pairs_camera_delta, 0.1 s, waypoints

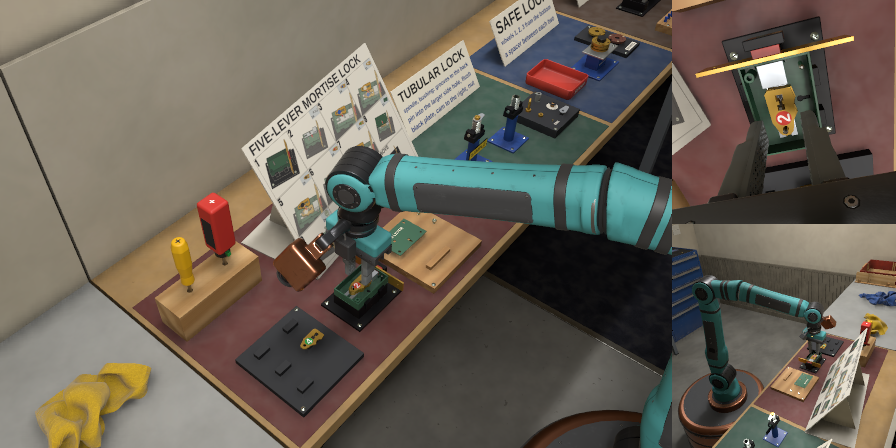R 41 88 1237, 3 71 71, 75 45 -48, 28. Base. Camera 1014, -3 -71 -70

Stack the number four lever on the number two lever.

position x=-32 y=+24 z=-32 rotation rx=-0.4 ry=-0.4 rz=+0.0 grip=+10 | base forward=+1 left=+0 turn_left=+0.0
